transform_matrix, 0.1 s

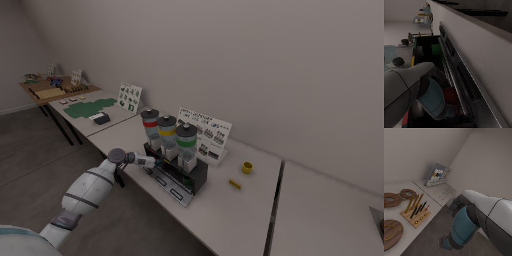R 103 -796 487, 0 -26 -97, 0 -97 26, 67, tips 21 14 153, 30 102 155, 5 102 155. L 651 469 50, 86 -1 -51, 2 100 0, 49, tips 22 -21 153, 30 -91 155, 5 -91 155. Base. Camera 195 35 688, 76 33 -56, 39 -92 0
right matrix: 1.000 0.001 -0.004 0.103 0.000 -0.967 -0.255 -0.796 -0.004 0.255 -0.967 0.487; gripper: 0.067; thumb: 0.021 0.014 0.153; index: 0.030 0.102 0.155; middle: 0.005 0.102 0.155
left matrix: -0.505 0.017 0.863 0.651 0.012 1.000 -0.013 0.469 -0.863 0.004 -0.505 0.050; gripper: 0.049; thumb: 0.022 -0.021 0.153; index: 0.030 -0.091 0.155; middle: 0.005 -0.091 0.155
base: 0.000 0.000 0.000

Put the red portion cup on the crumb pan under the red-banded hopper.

right gripper: 0.068; thumb: 0.022 0.013 0.153; index: 0.030 0.101 0.155
left matrix: -0.505 0.016 0.863 0.651 0.011 1.000 -0.012 0.469 -0.863 0.003 -0.505 0.048; gripper: 0.044; thumb: 0.023 -0.021 0.153; index: 0.030 -0.090 0.155; middle: 0.005 -0.090 0.154
